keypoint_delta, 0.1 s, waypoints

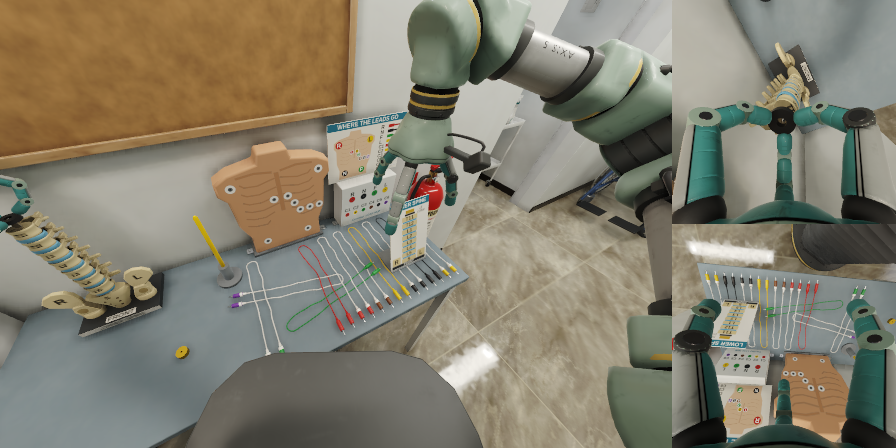R 128 251 327, 0 100 0, -100 0 -2, 142, tips 0 -82 147, 71 41 147, -71 41 147. L -629 296 316, 13 98 15, 46 7 -89, 25, tips 0 20 132, 20 -12 132, -16 -9 132. Base. Camera 1431, 0 69 72, 100 0 0

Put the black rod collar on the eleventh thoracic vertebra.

R500500499500500501500500501t500500500i500500500 L500513499493499514506501488t500498499i496503499m503501498 B500500500
